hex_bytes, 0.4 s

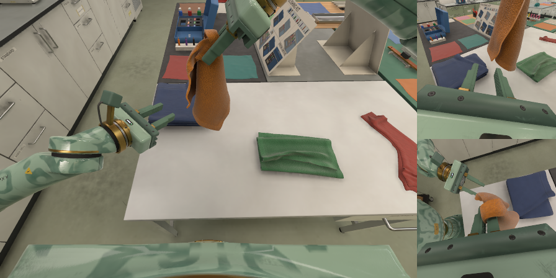R 1 186 341, -64 76 0, 0 0 100, 5. L -117 324 312, 54 31 78, 75 24 -62, 34. Base. Head 0 55. Camera 1415, 0 82 57, 100 0 0

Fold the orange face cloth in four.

800800800800800800FFF88990F8CBA6388476BBA4800800800800800
